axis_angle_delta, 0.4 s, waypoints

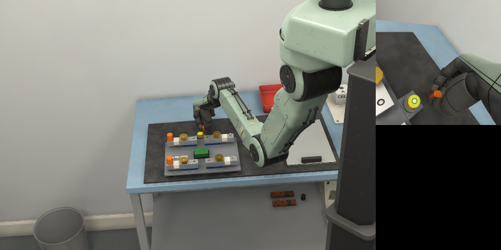R 691 -236 36, -1 0 -100, 95 -31 -1, 12, tips 20 40 148, 31 69 150, 7 72 150, -13 49 73. Base. Camera -502 911 1222, 61 -54 -58, -70 -71 -8

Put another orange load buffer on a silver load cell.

position: -0.4 0.0 0.5; rotation: 0.01 0.01 -1.00 0.5; gripper: 0.0; thumb: 0.2 1.7 -0.5; index: -0.2 -0.9 -0.3; middle: 0.0 -0.9 -0.4; ring: 0.0 0.1 -0.4
base: 0.0 0.0 0.0
